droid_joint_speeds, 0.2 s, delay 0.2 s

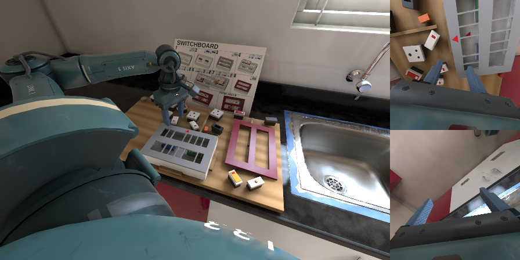R joints 116 2 85 76 65 100 99, 390 -546 301, 0 0 -100, 0 100 0, 110. L joints 95 94 -95 116 -90 91 -62, 333 443 104, 0 0 -100, -100 -9 0, 55. Torso joints 386. Base. Head 47 43. Camera 85 61 468, 49 54 -69, 74 -68 0

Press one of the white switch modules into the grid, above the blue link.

[0.00, 0.00, 0.00, 0.00, 0.00, 0.00, 0.00, 0.00, -0.15, -0.12, -0.05, -0.38, -0.05, -0.21, 0.70, 0.50, 0.000, 0.000, 0.000, 0.00, 0.00, 0.00]
